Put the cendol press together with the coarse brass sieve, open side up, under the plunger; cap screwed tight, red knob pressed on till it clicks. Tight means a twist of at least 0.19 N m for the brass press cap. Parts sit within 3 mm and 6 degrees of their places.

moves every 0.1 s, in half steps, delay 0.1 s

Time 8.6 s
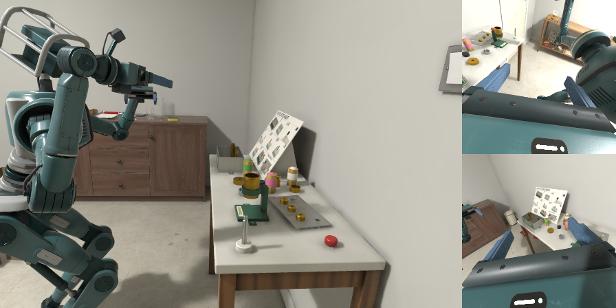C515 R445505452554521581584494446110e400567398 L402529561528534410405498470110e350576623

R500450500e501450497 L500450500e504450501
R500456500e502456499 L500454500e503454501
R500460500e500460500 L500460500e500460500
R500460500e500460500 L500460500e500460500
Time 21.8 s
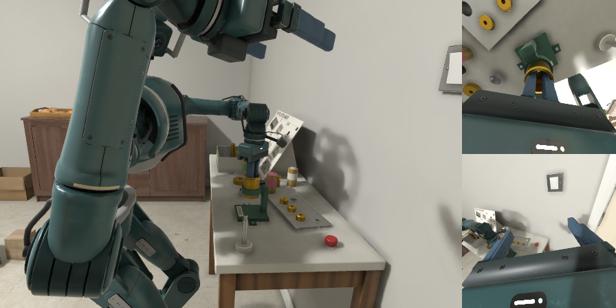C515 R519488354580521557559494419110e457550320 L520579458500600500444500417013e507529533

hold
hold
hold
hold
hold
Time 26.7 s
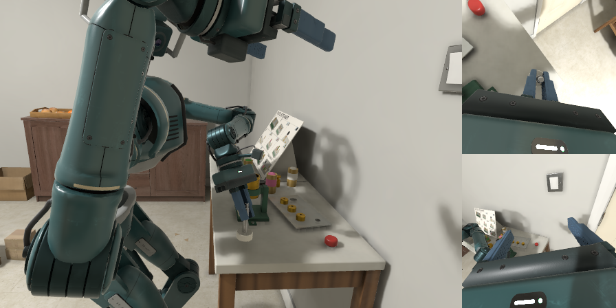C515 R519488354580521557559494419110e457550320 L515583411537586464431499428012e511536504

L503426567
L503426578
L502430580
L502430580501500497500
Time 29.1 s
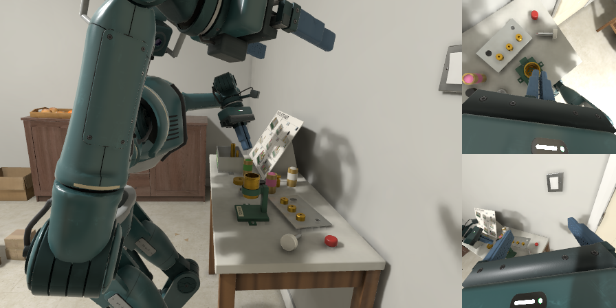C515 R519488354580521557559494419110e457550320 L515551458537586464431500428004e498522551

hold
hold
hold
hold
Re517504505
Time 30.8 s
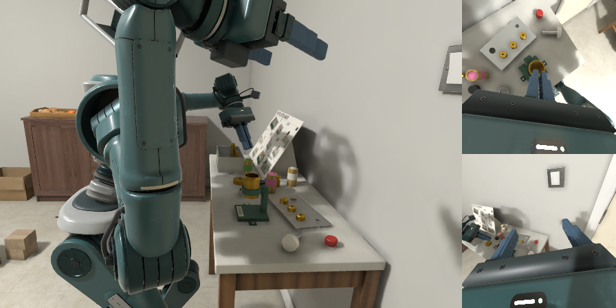C515 R520492356579526555559492419085e476552327 L517552463538586466434499425004e496522554

R526572548471502521460 L527518603503472501500
R526576548470502524462 L526518607503472501500
R524578549470502524500 L527518609501472502500
R524578549470502524500 L529518609501472502500
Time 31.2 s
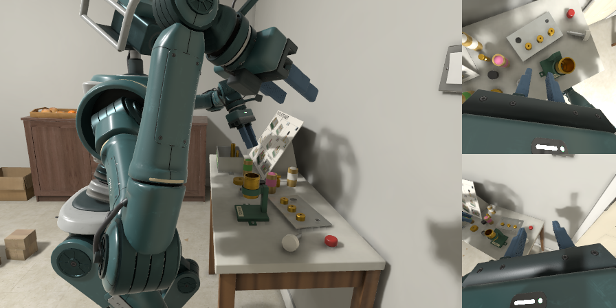C515 R526508367574549545559485421049e473553326 L522556486543587475451500413034e481525568

R524576549470500524500 L529518604502472499500e421500546
R525574546472500523500 L526516595502474499500
R523570545475500524500e501446485 L517510570502482499500
R522568543475498524500e533464503 L512508545500488500500
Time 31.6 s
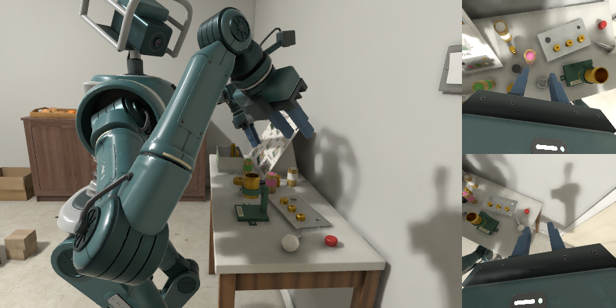C515 R531525378563571531562478424033e469546322 L528560508547587484469500405040e463526578

R522570543475498524500e564490524 L506504521
R523574547475498524500e578500538 L503502508
R522572549473498525500e584510548
R522572548474498527500
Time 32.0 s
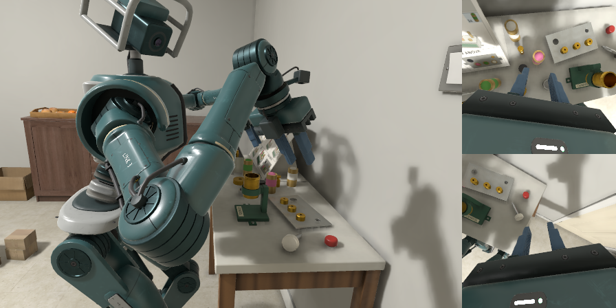C515 R536538386551584518566476429033e481541326 L529560512548587486472500404040e459527580

R522572548474496529500
R522574548474496529500e562500554
R522572548475498526500e553482547
R521570546475498526500e552478549
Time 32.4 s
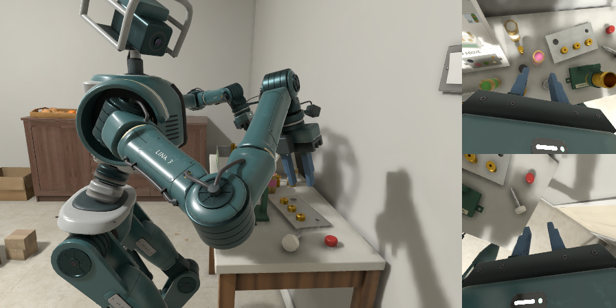C515 R541554397532595501573476436033e497544339 L529560512548587486472500404040e459527580

R521570546477496530500e553482557
R522570548477496530500e552484566
R522570548479496529500e547488570
R519568546479496529500e544480573
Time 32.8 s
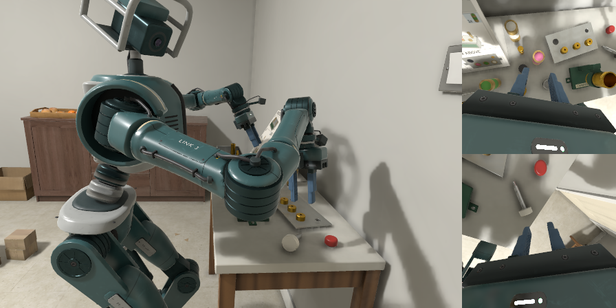C515 R545569407511598483579481441033e509540352 L529560512548587486472500404040e459527580

R519568546479496531500e542472580
R522566548481498530500e540470594
R523562545482498528500e532478599
R521558541484498525500e524490606
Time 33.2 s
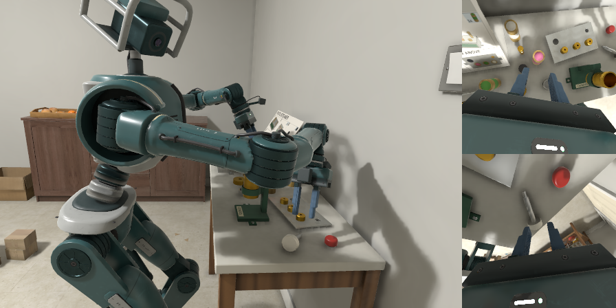C515 R550586419486593466584493446033e518534371 L529560512548587486472500404040e459527580

R515544531488498519500e512498587
R511526519492498513500e505494562
R505514509e503494531
hold
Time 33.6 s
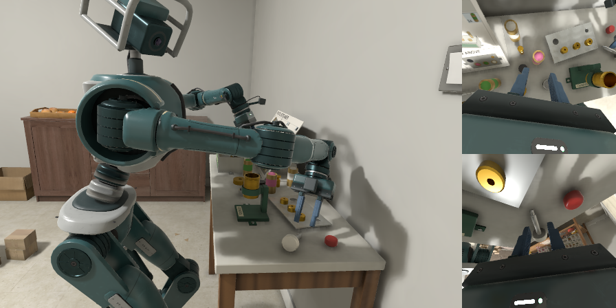C515 R553595425474587457585500448033e521533390 L529561512548587486472500404040e459526580

R500500500
hold
hold
R493502498500502500500
R486508497e501494491
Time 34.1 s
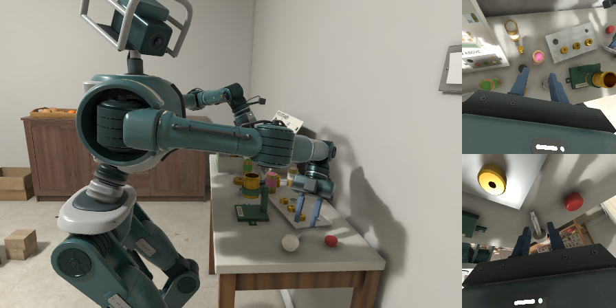C515 R553595425474587458585500448033e521532391 L529560512548587486472500404040e459527580

R482518492e502492489
R482526485e499500481
R485532482
R488532483
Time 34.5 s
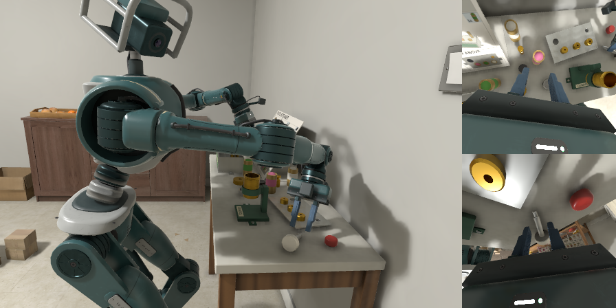C515 R550597424474587458585500447033e521532388 L529560512548587486472500404040e459527580

R491526488
R495516493
R499508496
hold
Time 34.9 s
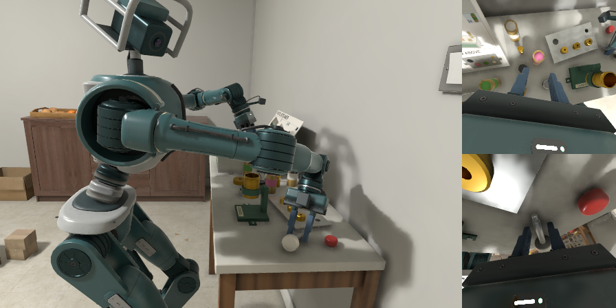C515 R548604421474587458585500447033e521534385 L529560512548587486472500404040e459527580

hold
hold
R500498500500502500474
hold
R500500500
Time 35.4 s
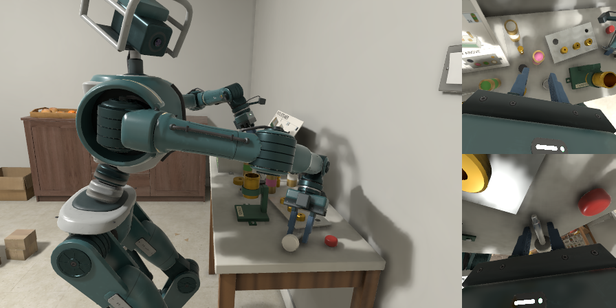C515 R548604421474587458585500447033e521534385 L529560512548587486472500404040e459527580

hold
hold
hold
R500492500
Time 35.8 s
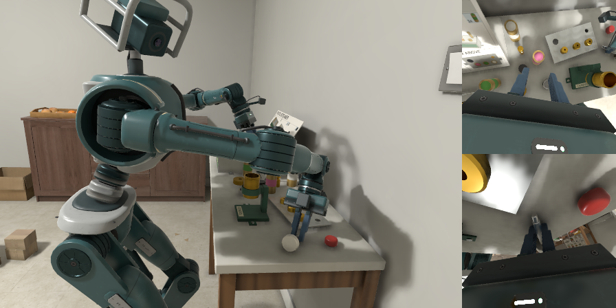C515 R548604421473587458584500446012e521534385 L529560512548587486472500404040e459527580

R500478500
R501458502501498502500e500470494
R497442503503498503500e501450491
R493432509513498506500
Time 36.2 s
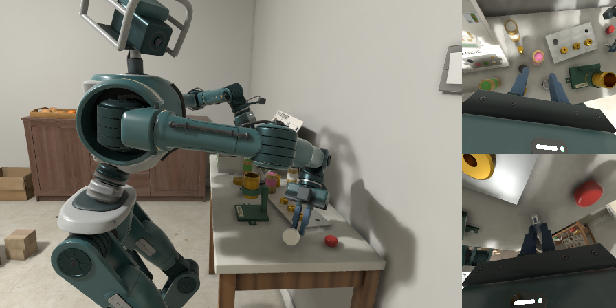C515 R548598421473587458585501447012e521531384 L529560512548587486472500404040e459526580

R486434516524494508500
R482436519534492511500
R477436523541490513500
R475438526543488512500
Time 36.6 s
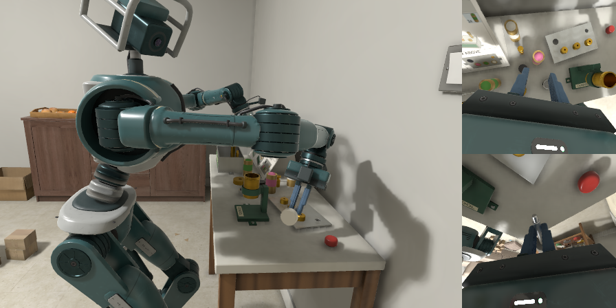C515 R544583424469592475587517453012e520523377 L529560512548587486472500404040e459527580

R476438528544488510500
R476436528545488507500
R477436525544488505500
R477434525544488503500
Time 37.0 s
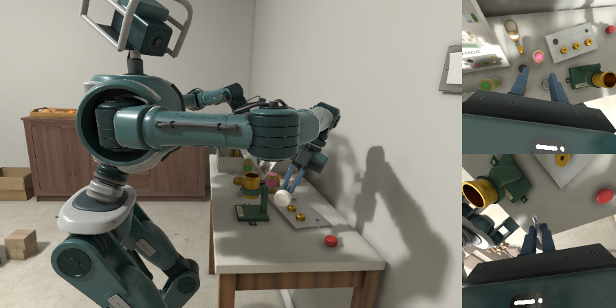C515 R539571429465593500589533468012e517521367 L529560512548587486472500404040e459527580

R478436527545490501500
R478438527545490501500
R477444525546490498500
R477460525545490494500
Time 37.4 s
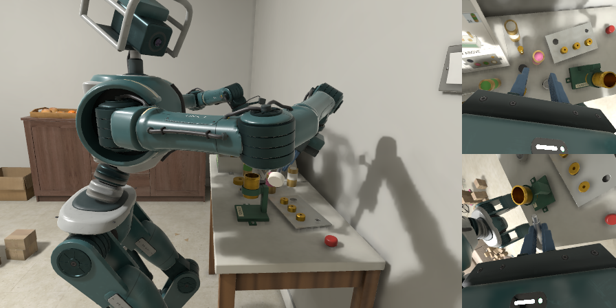C515 R534557435462588528590542489012e514522358 L529560512548587486472500404040e459527580

R477478525545490494500
R477490525544492493500
R479494525543494491500
R479494525545494488500
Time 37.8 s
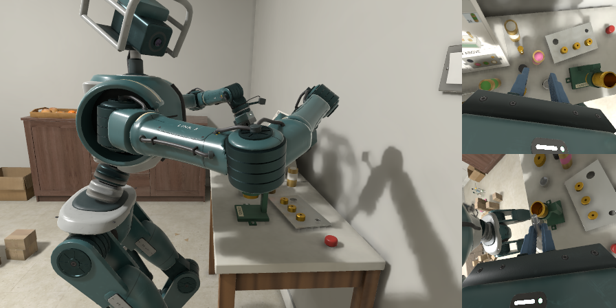C515 R529551441464574556592537511012e509528350 L529560512548587486472500404040e459527580

R479494525545494488500
R478494523544496486500
R480494522543498484500
R480500520543500482500
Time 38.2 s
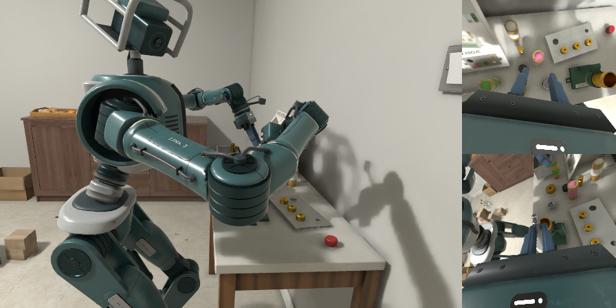C515 R524550445467558575594524524012e503537343 L529560512548587486472500404040e459527580

R480510520541502483500
R485516516533502486500
R489516510522502490500
R494514506512500493500
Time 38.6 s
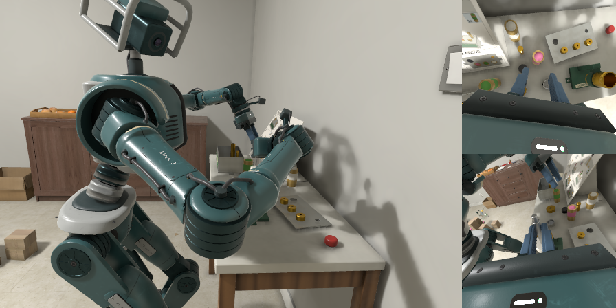C515 R520551450473537589596505527012e496547339 L529560512548587486472500404040e459527580

hold
hold
hold
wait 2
R498500505
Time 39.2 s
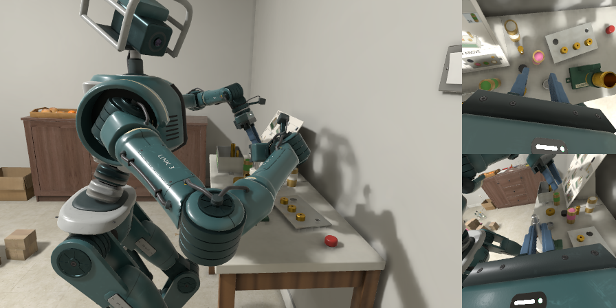C515 R520553450474532591596500527012e494549338 L529560512548587486472500404040e459527580

R496500512
R493500522
R494502530
R493506532
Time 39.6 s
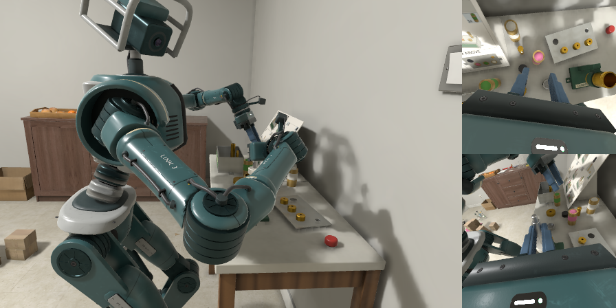C515 R519553454474533591596500527012e495550340 L529560512548587486472500404040e459527580

R493510528
R496510518
R497508510
hold
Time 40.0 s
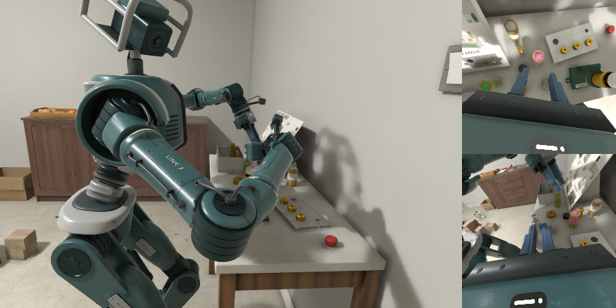C515 R517555459474532591596500527012e498551343 L529560512548587486472500404040e459527580

hold
hold
R500506500
R500512500
R500520500
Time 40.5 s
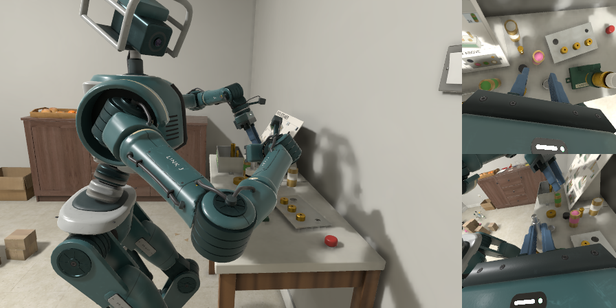C515 R517556459474533591596500527012e498552343 L529560512548587486472500404040e459527580

R500528500
R500532500
R499532498
R499530498
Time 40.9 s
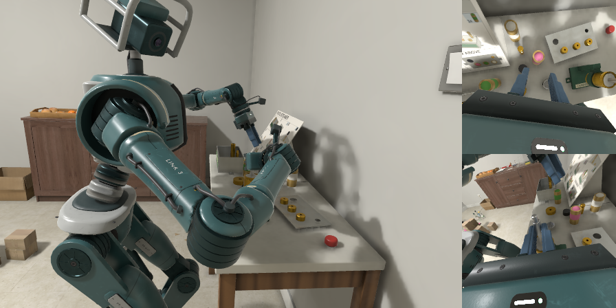C515 R517562459474532591596500527012e497554343 L529560512548587486472500404040e459527580

R500530500
R500524500
R500516500
hold
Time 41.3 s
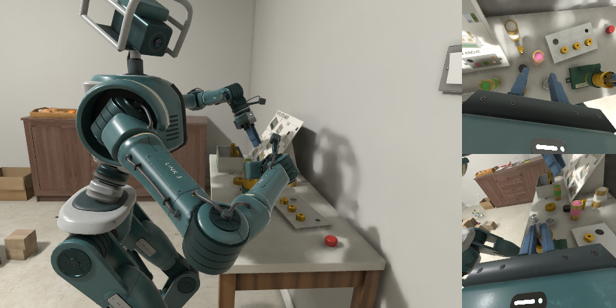C515 R517568459474532591596500527012e495557344 L529560512548587486472500404040e459527580

hold
hold
R500504500500500500514
hold
hold
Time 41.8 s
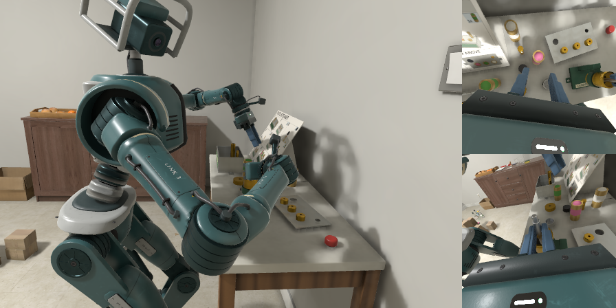C515 R517568459474532591596500527016e495558344 L529560512548587486472500404040e459527580

hold
hold
hold
R500484500 L495508504499496504534
R500464500498500501514 L491520510499490509500
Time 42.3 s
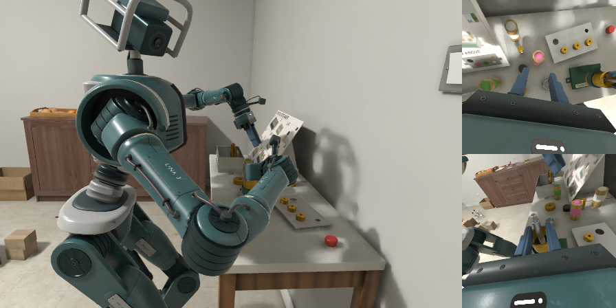C515 R517568459474532591596500527026e495558344 L529560512548587486472500404040e459527580

R504438494494504502500e513458489 L485538518498484518500
R507420485491508503500e513442483 L477554525497478527500
R511420471484516508500e506432475 L470564530496472531500
R514432457474524511500 L467570533499468532500
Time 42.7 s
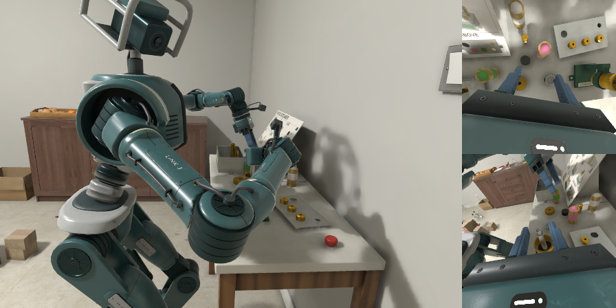C515 R518556458476535591597502524040e498550342 L525568516538592489484495401071e458528580

R518460449471530513500 L467570533502466533500
R520486444469534513500 L467570533502466535500
R520502444471534513500 L470564530505468530500
R519504442471536513500 L474558527505472526500
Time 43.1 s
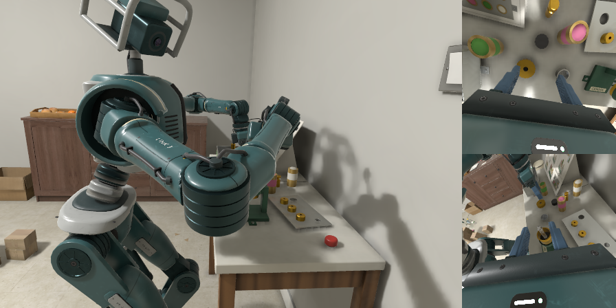C515 R522547447492553585599514501040e495535335 L518584523515599496510494401074e458531580

R519504442472538510500 L482542519505480519500
R519506442474540510500 L490524512502488512500
R519506442476540509500 L494510506502494506500
R519504440475542507500
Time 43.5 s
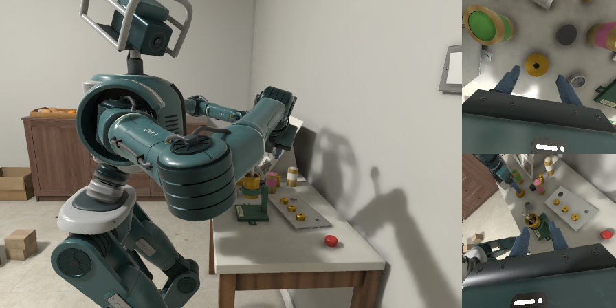C515 R526548435510569571594518470040e489528329 L514593527501600500527499404074e459534580

R519504440477542506500
R519504440478544504500
R519504440479546501500
R519502440481544501500
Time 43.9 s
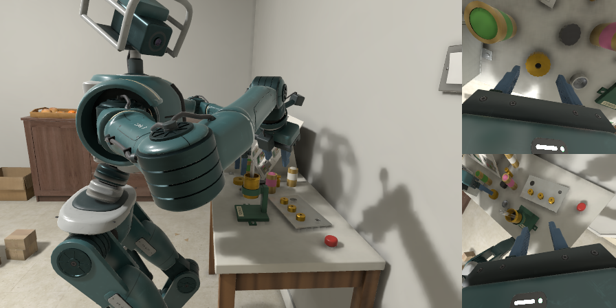C515 R530549423524580555581515443040e486524327 L513594527500600500528500404074e459534580

R517502441483542500500
R516502445484540497500e492488496
R511500460489530498500e495488498
R508500474493520498500
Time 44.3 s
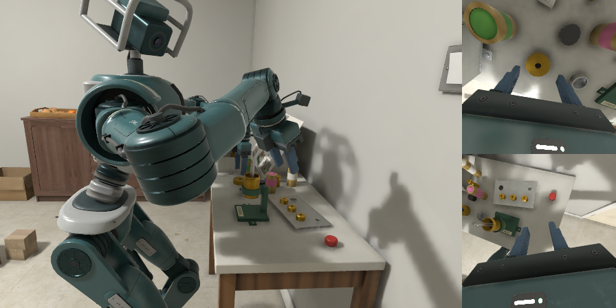C515 R534549409541586530554504416040e483521325 L513594527500600500528500404074e459534580

R502500489
hold
R500500500500500500500
hold
hold
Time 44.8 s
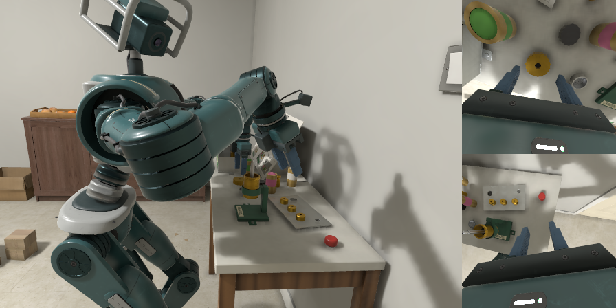C515 R535549405544586524547501411040e483520325 L513593527500600500528500404074e459534580

L503506501
L504516505
L504528505
L501536504
L500538500
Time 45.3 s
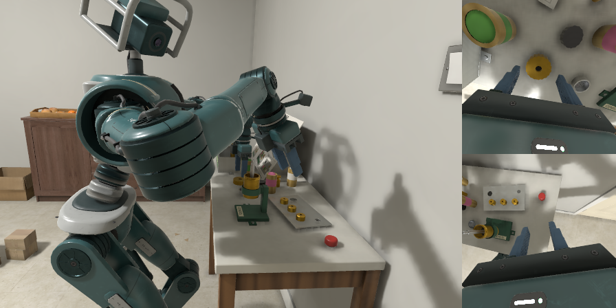C515 R535549405544586524546501411040e483520325 L514597528500600500528500404074e459535579

L500538500
L502530499
L500518500
L500508500
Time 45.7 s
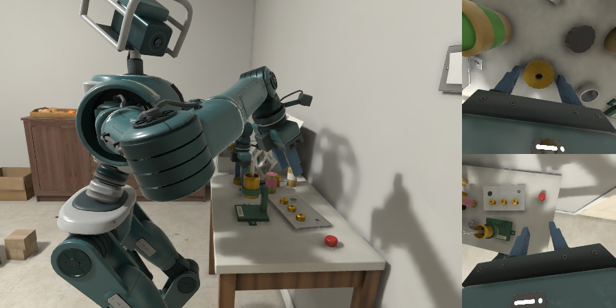C515 R535549405544586524546501411040e483520325 L514605528500600500527500404074e459537579

hold
hold
hold
L500498500498500501473
hold
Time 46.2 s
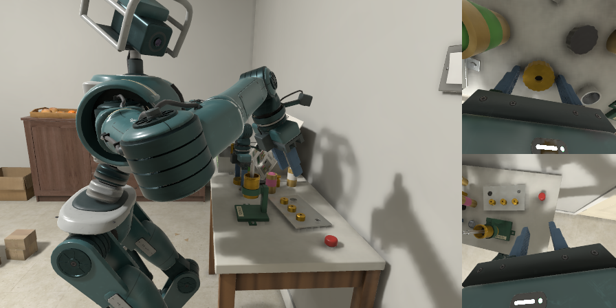C515 R535549405544586524546501411040e483520325 L514606528500600500527500404074e459538579

hold
hold
hold
hold
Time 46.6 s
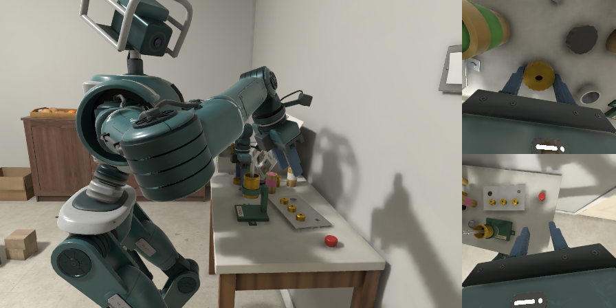C515 R535549405544586524546501411040e483520325 L514606528500600500527500404057e459538579

L500492500
L500478500
L501456491502498499500
L501432474500496500500e518480496
L503422454500492500500e533480490
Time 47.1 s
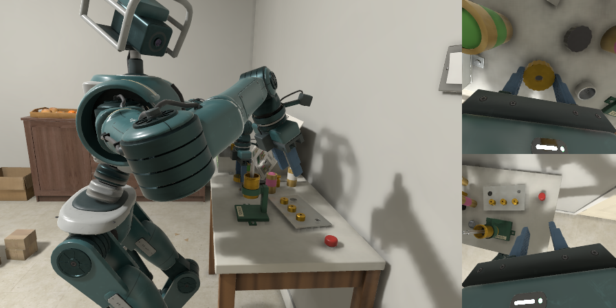C515 R535549405544586524546501411040e483520325 L514602528500600500528500404057e459536579

L503424439500486500500e548488480
L504426430500484500500e560490472
L505430426501484502500e567486467
L504432424501484502500e569480462
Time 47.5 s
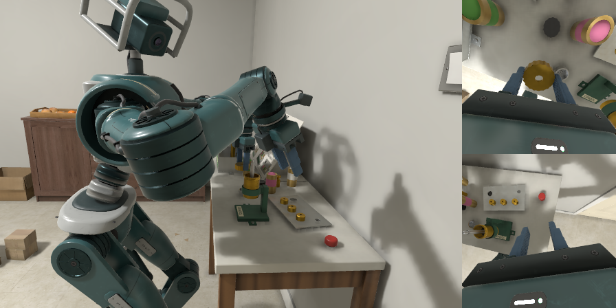C515 R536549405544586524546501411040e483520325 L515584515501600500537500407057e469533575

L506430421500484500500
L506430423500484500500
L505432426498484501500
Re501500502 L506430421498484501500e558444443
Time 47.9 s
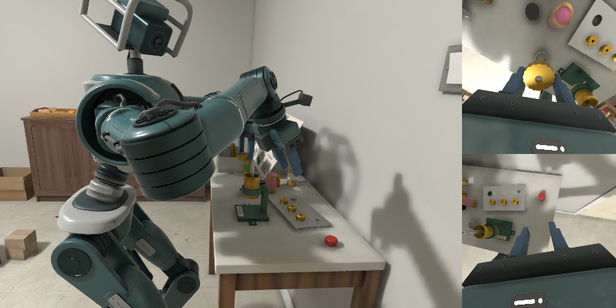C515 R535549405544586524546501411040e483520325 L516569498500600500548500412057e485528566

L505430420501484502500e553428436
L505438415501482502500e546426432
L506454411498480501500e542440423
L507474408500480500500
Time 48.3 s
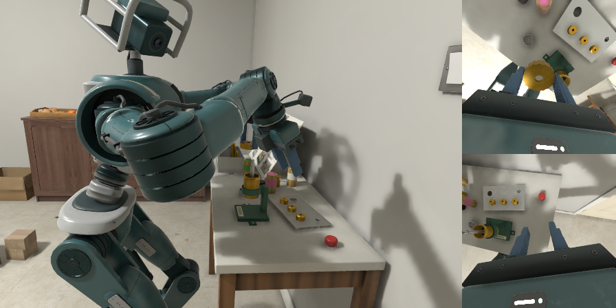C515 R535550405544586524546501411040e483521325 L517555483500600500557501418057e497514552

L506498406500480500500
L506516421498484501500
L504524447497488499500
L502520471
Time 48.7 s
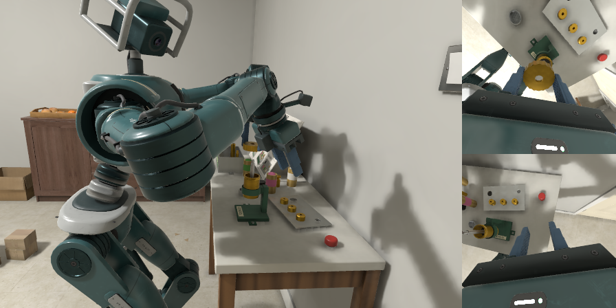C515 R536549405544586524546501411040e483520325 L519552463500600501569501428057e505509535

L500510489500498500500
hold
hold
hold
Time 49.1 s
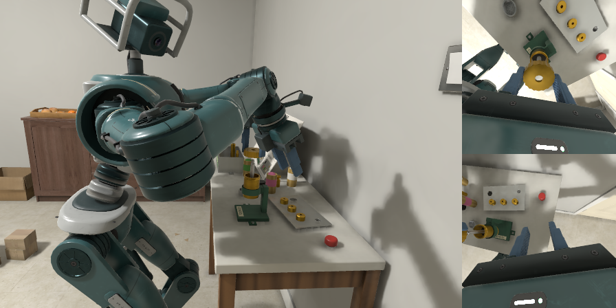C515 R535549405544586524546501411040e483520325 L520555458500600500572500431057e506510531

hold
L501500502
L501504502
L501516502
L501528502
L500538500
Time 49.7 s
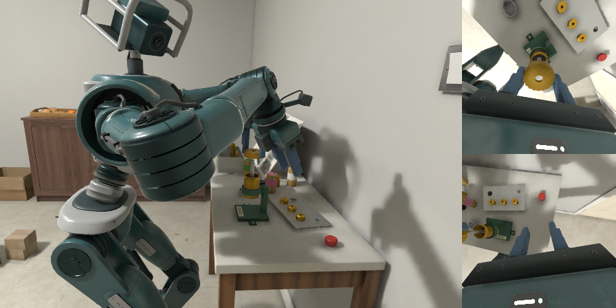C515 R535549405544586524546501411040e483520325 L520557458500600500572500430057e506511532

L500546500
L500548500500502500500
L500544500500506500500
L499532498500518500500
